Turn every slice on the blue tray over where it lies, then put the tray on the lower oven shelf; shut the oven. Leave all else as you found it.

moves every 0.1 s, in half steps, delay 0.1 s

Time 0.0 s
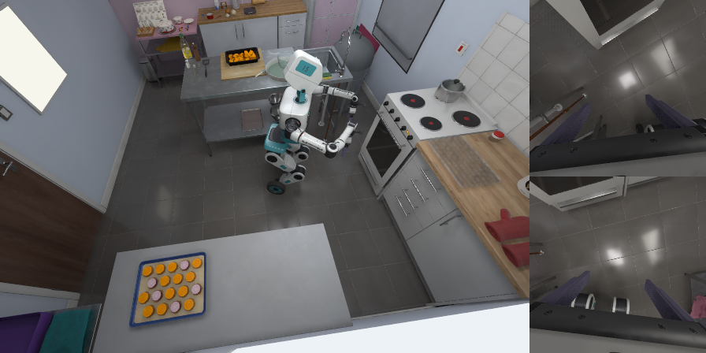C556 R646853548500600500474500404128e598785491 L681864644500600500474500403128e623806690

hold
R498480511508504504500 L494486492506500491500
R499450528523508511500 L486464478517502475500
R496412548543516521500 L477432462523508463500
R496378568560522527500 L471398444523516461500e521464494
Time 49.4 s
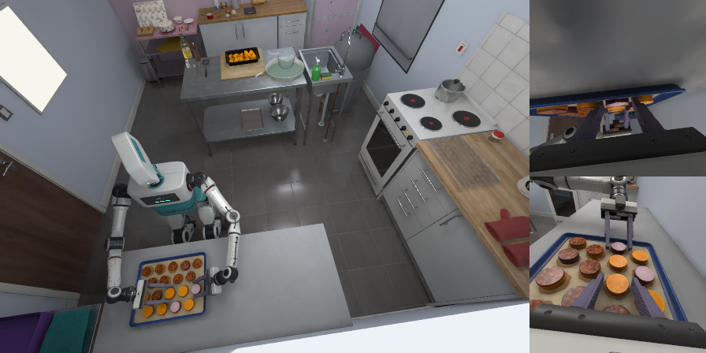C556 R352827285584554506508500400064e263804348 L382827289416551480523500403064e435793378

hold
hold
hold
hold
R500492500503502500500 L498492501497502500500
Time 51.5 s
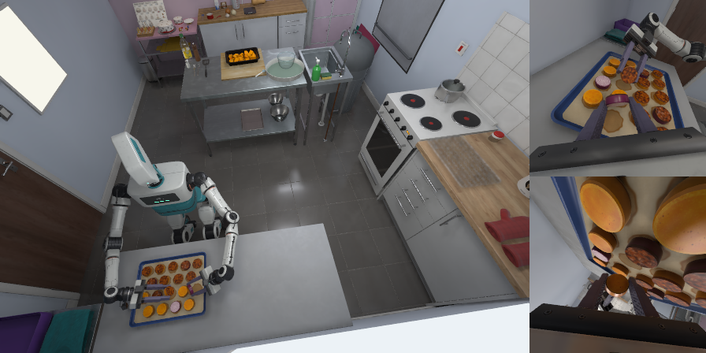C556 R353820286589545507478530593051e262803348 L380819289418554481461472588051e433794376

R498536501546522501500 L503538500459528488500
R496526501513508500500 L504528502488508497500
R497514500 L503514500
hold
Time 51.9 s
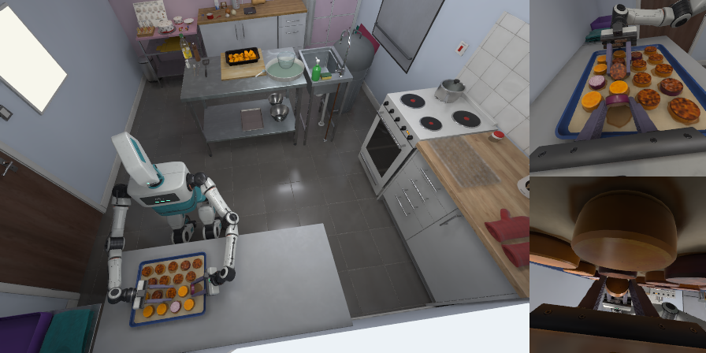C556 R353826286590543507492500600051e262806349 L381827289418555481477500597051e432798376

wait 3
R500502500501500502514 L500502500500500500514
R500502500501500502513 L500502500500500500513
hold
hold
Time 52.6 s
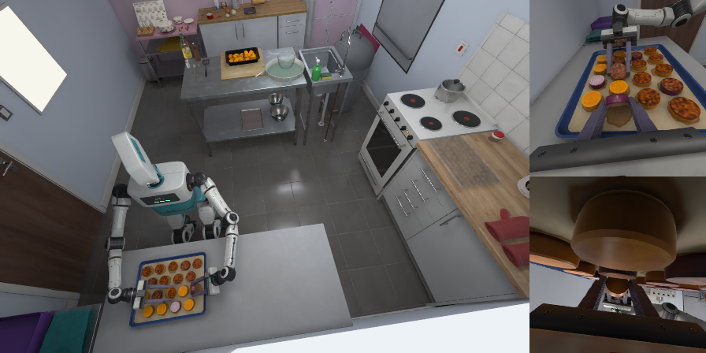C556 R353826286590544507492500600051e262806349 L381827289418554481477500597051e432798376

hold
hold
R500488500 L500488500
R499460498e491478492 L500462500
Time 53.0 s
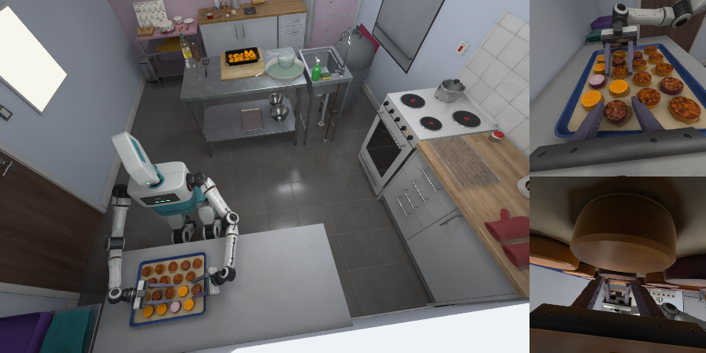C556 R353827286590544507492500600064e262806349 L381827289418554481477500597064e432798376

R494446489500504500500 L498452491500496500500
R486466468500514503500 L490470470500486500500
R479494448500522507500 L485492449500478500500
R474502442500526507500 L484500442500474500500
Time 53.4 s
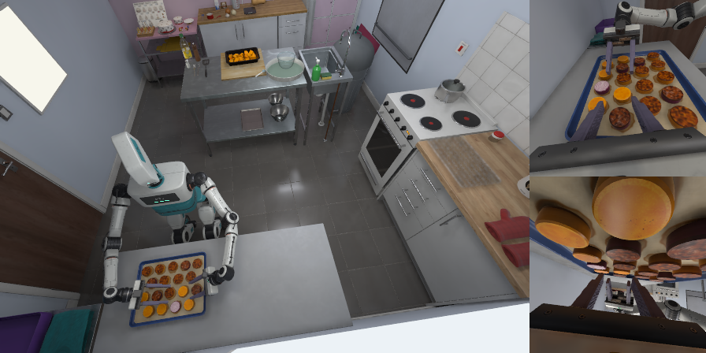C556 R352819283589545503497500600064e260802348 L380820286419555477473500596064e432795376

R474502442500526507500 L488500444498472501500
R474502442500526507500 L487500445497472500500
R479502451500524507500 L490500453500478500500
R487500472 L494498475500488500500
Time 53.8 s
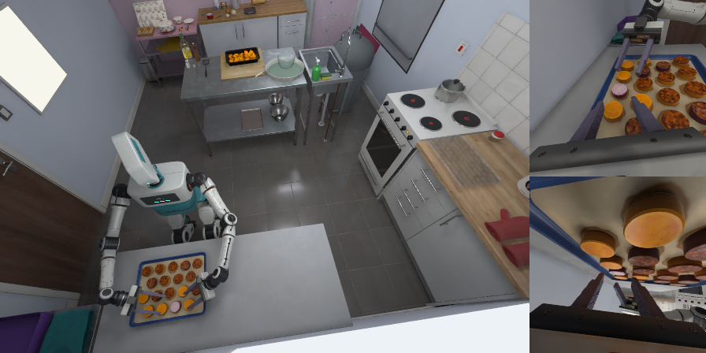C556 R346819270586550486516500599064e259799347 L377820274426554461454500589064e429796374

hold
L502500499
hold
hold
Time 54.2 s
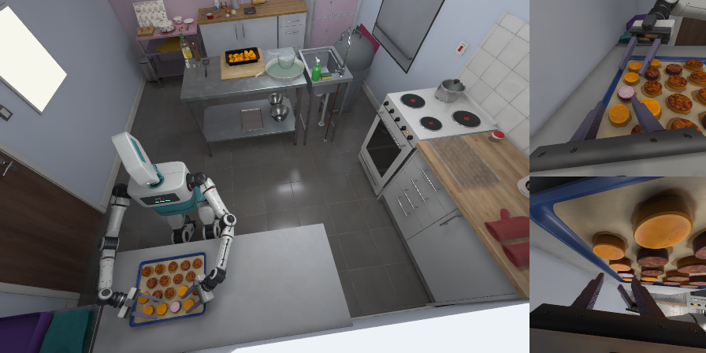C556 R345819266584551481522500598064e258798347 L376820271428555458449500586064e428796373

hold
R500522500 L498520501
R500540500 L500540500e501512504
R503538500 L500540500
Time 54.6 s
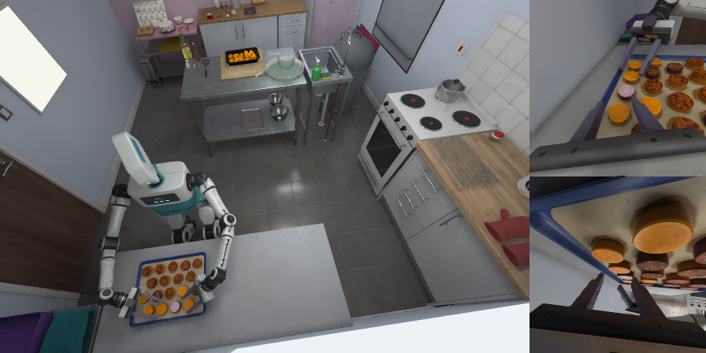C556 R345823267584552481522500598064e258799347 L376822271428554458449500586064e428796373

R503524500 L500524500
R500512500
L500504500
hold
